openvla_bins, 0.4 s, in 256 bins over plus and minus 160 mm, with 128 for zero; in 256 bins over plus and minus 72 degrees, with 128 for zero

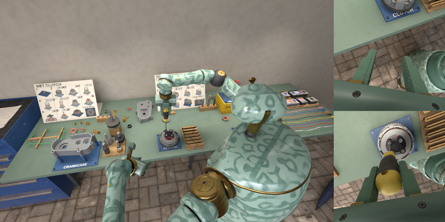R -6 13 896, 0 74 67, 100 -3 2, 32. L -116 251 758, 30 15 94, 90 28 -33, 42. Base. Camera 865, -1 -75 -67

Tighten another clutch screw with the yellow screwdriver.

127 128 129 128 188 183 52 128 128 128 128 128 128 98 128 128 128
